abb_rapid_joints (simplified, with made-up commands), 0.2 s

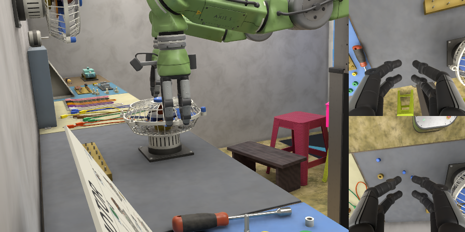R joints 19 -26 75 58 138 123 32, 468 -331 135, 12 -3 -99, 8 100 -2, 21, tips 18 -19 147, 18 18 147, -18 18 146, -18 -18 147. L joints -5 5 63 35 133 130 -145, 571 153 159, 0 0 -100, -23 -97 0, 22, tips 19 19 146, 18 -19 147, -18 -19 146, -18 18 147. Torso joints 804. Base. Camera 836 970 355, -30 -93 -22, -95 32 -7
T_ROB_R: MoveAbsJ [19.5,-26.4,74.7,58.0,138.0,123.3,32.2], v10, fine, tool0;
T_ROB_R: g_MoveTo 20.8;
T_ROB_R: Set_thumb [18.3,-18.5,146.8];
T_ROB_R: Set_index [18.4,18.3,146.8];
T_ROB_R: Set_middle [-18.4,18.4,146.5];
T_ROB_R: Set_ring [-18.4,-18.3,146.6];
T_ROB_L: MoveAbsJ [-5.0,5.4,63.1,35.2,133.2,130.1,-145.1], v10, fine, tool0;
T_ROB_L: g_MoveTo 21.8;
T_ROB_L: Set_thumb [18.5,18.9,146.2];
T_ROB_L: Set_index [18.4,-18.9,146.7];
T_ROB_L: Set_middle [-18.4,-18.6,146.4];
T_ROB_L: Set_ring [-18.4,17.9,146.5];
Set_torso [803.8];
Set_base [0.0,0.0,0.0];

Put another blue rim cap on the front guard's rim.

T_ROB_R: MoveAbsJ [26.6,-25.2,70.8,57.2,143.1,116.1,33.3], v300, fine, tool0;
T_ROB_R: g_MoveTo 21.2;
T_ROB_R: Set_thumb [18.3,-18.3,147.0];
T_ROB_R: Set_index [18.4,18.7,146.9];
T_ROB_R: Set_middle [-18.4,18.5,146.7];
T_ROB_R: Set_ring [-18.4,-18.3,146.9];
T_ROB_L: MoveAbsJ [-5.1,5.0,65.2,33.0,133.6,129.4,-144.6], v50, fine, tool0;
T_ROB_L: g_MoveTo 21.3;
T_ROB_L: Set_index [18.4,-18.8,146.7];
T_ROB_L: Set_middle [-18.4,-18.7,146.3];
T_ROB_L: Set_ring [-18.4,18.2,146.6];
Set_torso [801.2];
Set_base [0.1,0.0,0.0];
